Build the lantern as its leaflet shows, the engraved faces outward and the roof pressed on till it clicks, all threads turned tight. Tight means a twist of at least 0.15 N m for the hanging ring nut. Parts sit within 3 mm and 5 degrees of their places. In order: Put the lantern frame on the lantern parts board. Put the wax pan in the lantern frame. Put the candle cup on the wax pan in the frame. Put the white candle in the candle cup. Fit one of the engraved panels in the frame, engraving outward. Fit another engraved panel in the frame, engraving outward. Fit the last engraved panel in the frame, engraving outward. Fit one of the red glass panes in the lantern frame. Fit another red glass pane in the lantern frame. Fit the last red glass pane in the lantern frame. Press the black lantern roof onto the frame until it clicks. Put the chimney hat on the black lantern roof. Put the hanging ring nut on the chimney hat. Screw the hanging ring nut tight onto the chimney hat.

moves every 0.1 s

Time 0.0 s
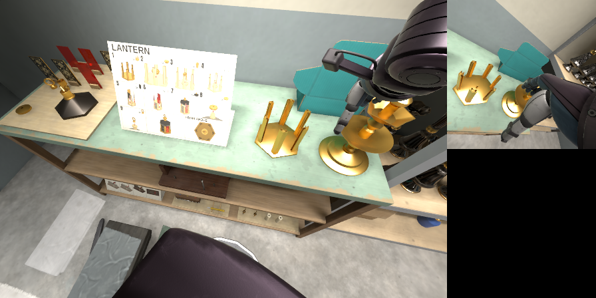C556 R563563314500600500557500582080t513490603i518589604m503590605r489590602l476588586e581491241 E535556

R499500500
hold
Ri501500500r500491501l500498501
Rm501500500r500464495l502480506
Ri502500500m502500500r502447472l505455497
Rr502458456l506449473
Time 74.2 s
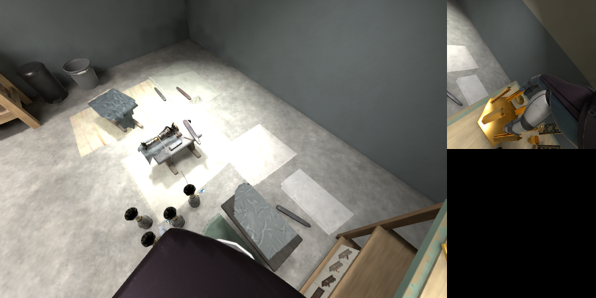C556 R661600244504600503546495588066t513500604i520579605m505578605r492533555l482533550e604550175 E535556

R452486492495470503500
R455489493496470501500
R458494494498469501500
R462497495500469501500
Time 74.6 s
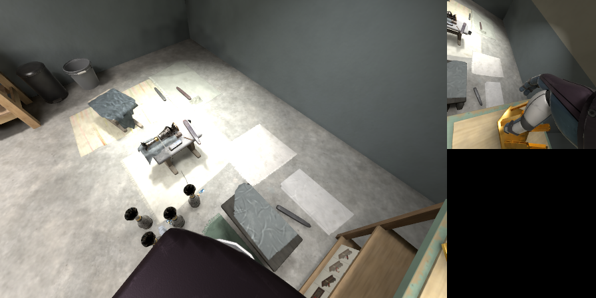C556 R644596240503600500506500600066t513500604i520579605m505578605r492533555l482533550e600546168 E535556

R467501496501470501500
R470505498502470502500
R472507499502470502500
R474508499501471502500
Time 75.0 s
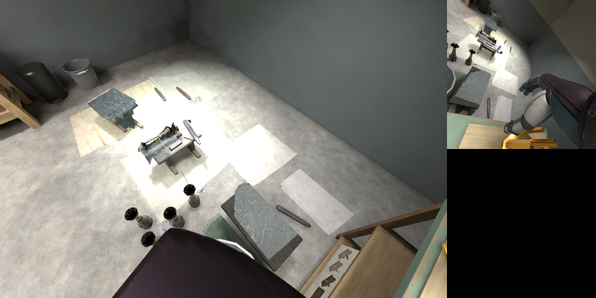C556 R632598239502600503465497594066t513500604i520579605m505578605r492533555l482533550e599546167 E535556

R476508500499474502500
R478507500498478502500
R482505501498483501500
R487503501498488500500
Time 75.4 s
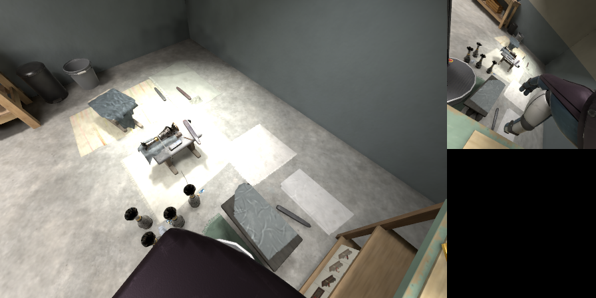C556 R624601239499600501440499580066t513500604i520579605m505578605r492533555l482533550e601547169 E535556

R492501501498493500500
R496500501499497500500
hold
hold
E492500
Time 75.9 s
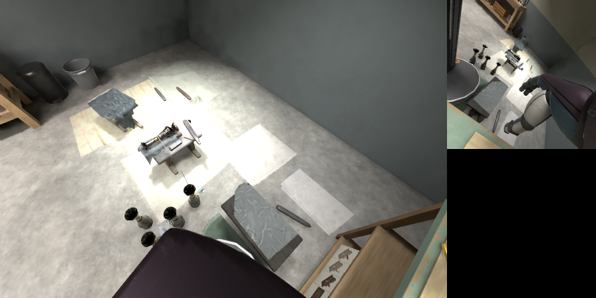C556 R623601239499600500436499577066t513500604i520579605m505578605r492533555l482533550e602548170 E535556

E470500
E438500
E405499
E381499
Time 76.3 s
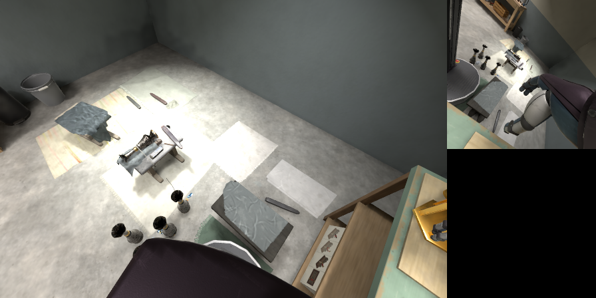C556 R619601265499600500421499562066t513500604i520579605m505578605r492533555l482533550e613548193 E523556

E369499
E372499
E390499
E420500
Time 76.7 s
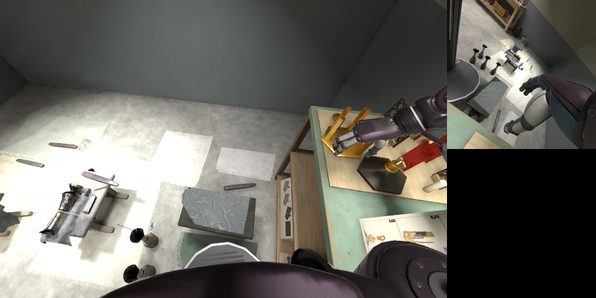C556 R584601321499600500401499512066t513500604i520579605m505578605r492533555l482533550e617548257 E491556

hold
hold
hold
hold
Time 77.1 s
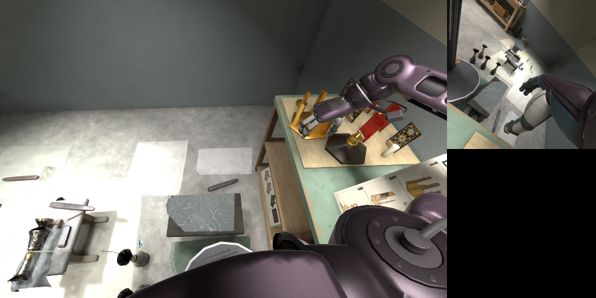C556 R570601332499600500400499496066t513500604i520579605m505578605r492533555l482533550e612548274 E482556

hold
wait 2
B499501502
B493506509
B483513521
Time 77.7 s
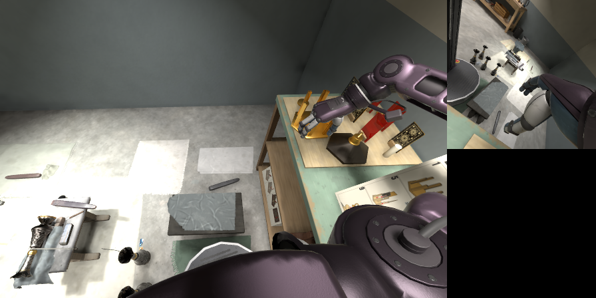C556 R569602332499600499400499496066t513500604i520579605m505578605r492533555l482533550e612548273 E482556

B474521533
B465527544
B459532551
B454535558
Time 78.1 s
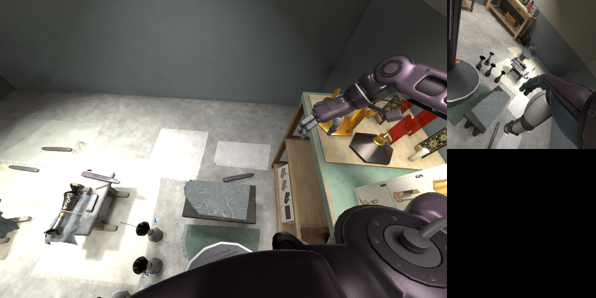C556 R569601332500600500400500496066t513500604i520579605m505578605r492533555l482533550e614548274 E482556

B451537561
B449537563
B451536561
B455534557
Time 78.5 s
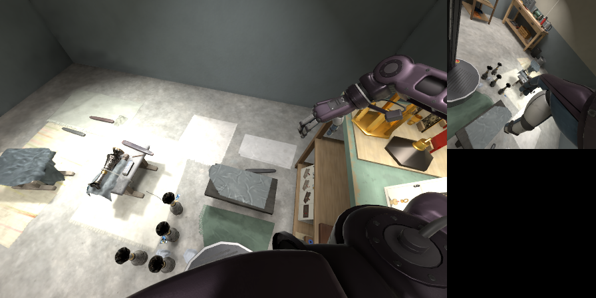C556 R570601333500600500400500496066t513500604i520579605m505578605r492533555l482533550e615548275 E482556

B460531550
B467526542
B476519530
B485512519
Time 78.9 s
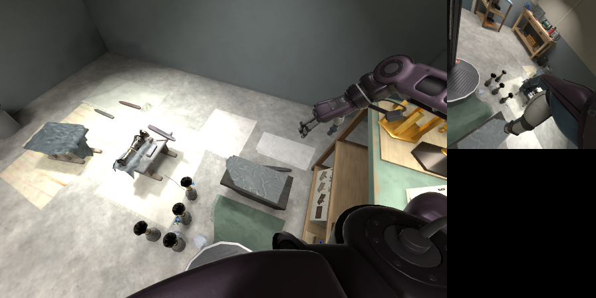C556 R570601333500600500400500496066t513500604i520579605m505578605r492533555l482533550e613548275 E482556

B494506509
B499507508
B499517518
B497529531
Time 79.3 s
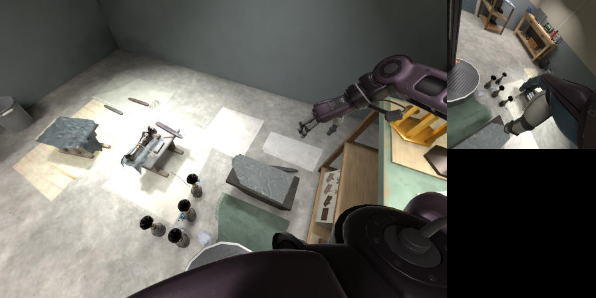C556 R569602332499600499400499496066t513500604i520579605m505578605r492533555l482533550e612548272 E482556

R493497497 B496541542
B494549551
B492557560
B491560564
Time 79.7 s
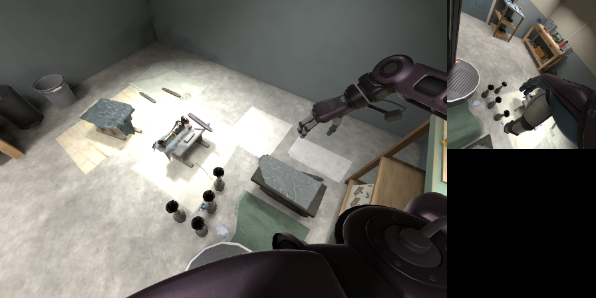C556 R569601332499600500400499496066t513500604i520579605m505578605r492533555l482533550e616548272 E482556

B491563568
B491562567
B492560564
B493556559
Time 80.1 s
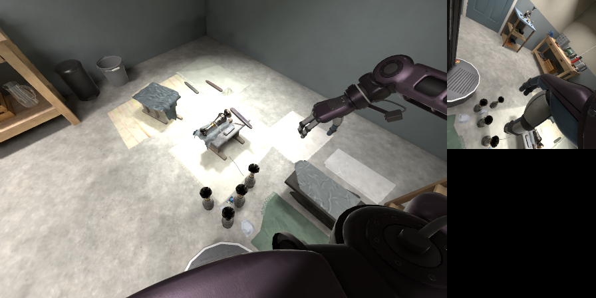C556 R570601332500600500400500496066t513500604i520579605m505578605r492533555l482533550e612548274 E482556

B494547550
B495540542
B496528530
B498516518
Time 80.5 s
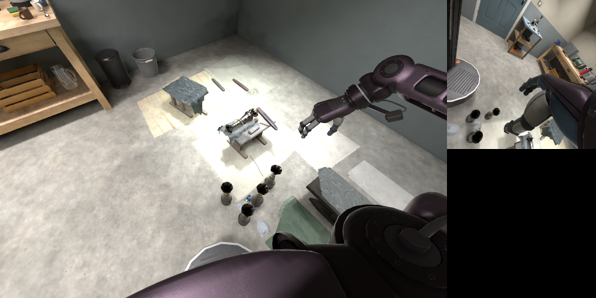C556 R570601333500600500400500496066t513500604i520579605m505578605r492533555l482533550e614548274 E482556

B501507508
B507504506
B517509512
B528515520
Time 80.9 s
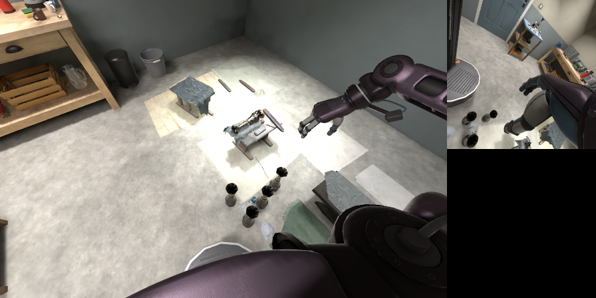C556 R569601333499600500400499496066t513500604i520579605m505578605r492533555l482533550e611548273 E482556

B538521527
B544525532
B550529537
B554531540
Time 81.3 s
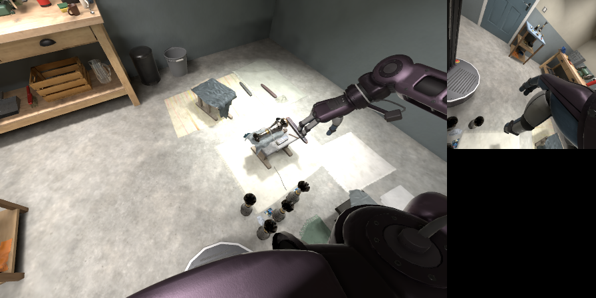C556 R569601332499600500400499496066t513500604i520579605m505578605r492533555l482533550e614548270 E482556

B554531540
B554532540
B550530538
B544526533
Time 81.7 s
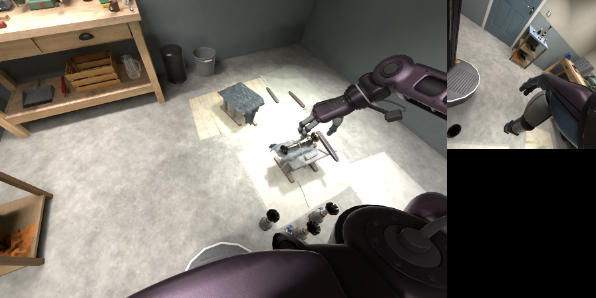C556 R570601332500600499400500496066t513500604i520579605m505578605r492533555l482533550e615548270 E482556

B539522528
B529516521
B520511515
B509505507
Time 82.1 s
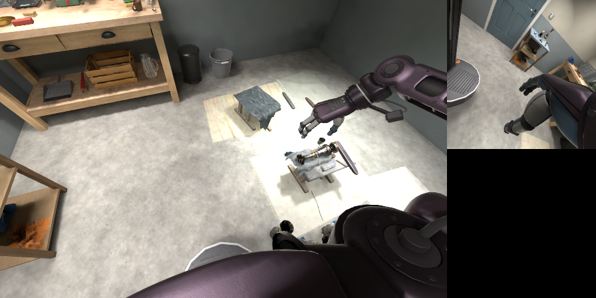C556 R570601332500600499400500496066t513500604i520579605m505578605r492533555l482533550e613548272 E482556

B505501501
B509499499
B518499498
B526500498
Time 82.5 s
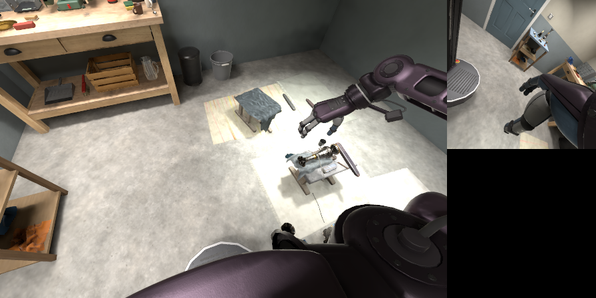C556 R569601333499600500400499496066t513500604i520579605m505578605r492533555l482533550e611548274 E482556

B534500497
B541500497
B548499496
B553499496
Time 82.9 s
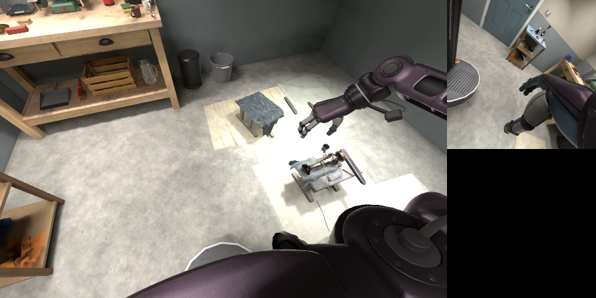C556 R570601333499600500400499496066t513500604i520579605m505578605r492533555l482533550e612548272 E482556

B559500495
B562500495
B565499495
B568499495
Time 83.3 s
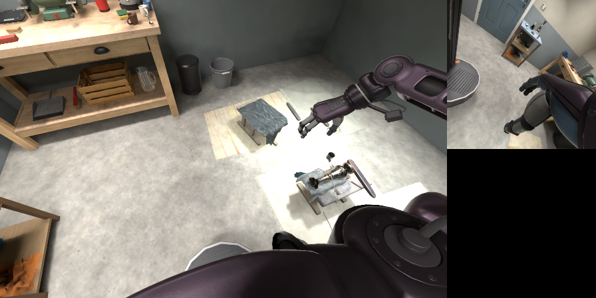C556 R570601332500600500400500496066t513500604i520579605m505578605r492533555l482533550e613548271 E482556

B569500495
B569500495
B570499494
B568499494
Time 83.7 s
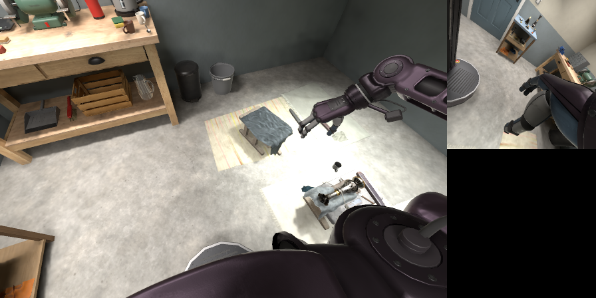C556 R570601332500600500400500496066t513500604i520579605m505578605r492533555l482533550e613548271 E482556

B565499495
B561499495
B556500496
B551500496
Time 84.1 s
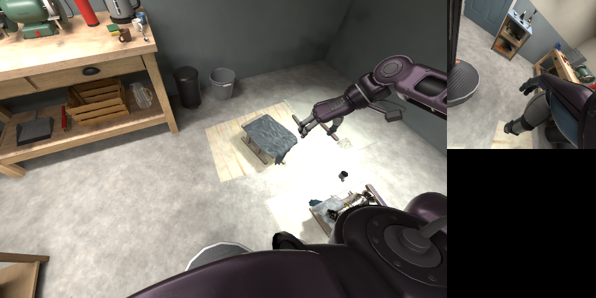C556 R570601332499600499400499496066t513500604i520579605m505578605r492533555l482533550e613548271 E482556

B546500496
B539500497
B531500498
B523499498
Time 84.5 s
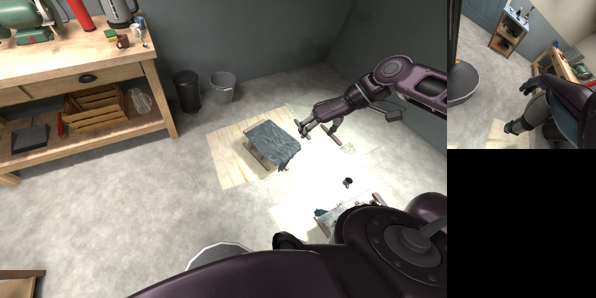C556 R570601332500600499400500496066t513500604i520579605m505578605r492533555l482533550e612548272 E482556

B515499499
B508500499
B504501499
B506501498
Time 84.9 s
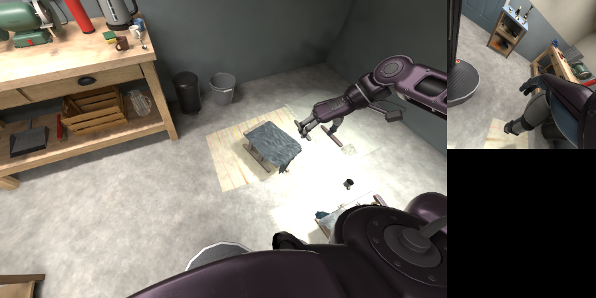C556 R570601332499600500400499496066t513500604i520579605m505578605r492533555l482533550e612548274 E482556

B513500497
B520500496
B527501494
B533501492
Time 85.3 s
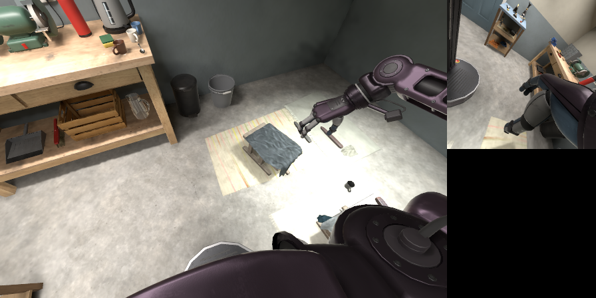C556 R569601333499600500400499496066t513500604i520579605m505578605r492533555l482533550e612548273 E482556

B539501491
B543501490
B548501488
B553501487
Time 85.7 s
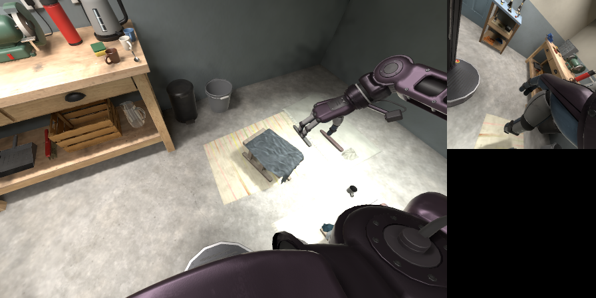C556 R570601333499600500400499496066t513500604i520579605m505578605r492533555l482533550e612548272 E482556

B557501487
B560502486
B565502485
B568501484
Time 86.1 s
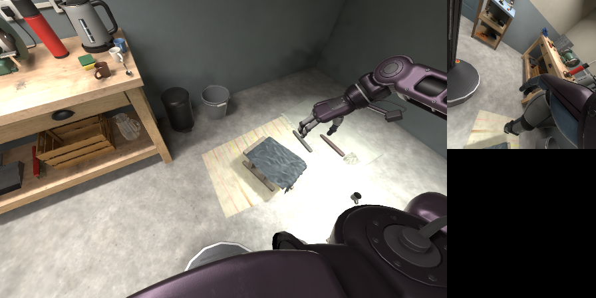C556 R570601333499600500400499496066t513500604i520579605m505578605r492533555l482533550e613548272 E482556

B570501483
B571501483
B571501483
B571501483
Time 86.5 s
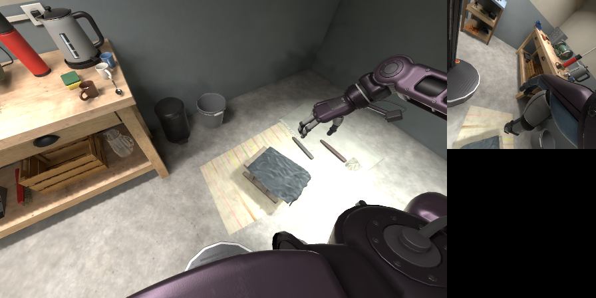C556 R570601332499600500400499496066t513500604i520579605m505578605r492533555l482533550e613548271 E482556

B571502483
B570502484
B569501484
B568501484
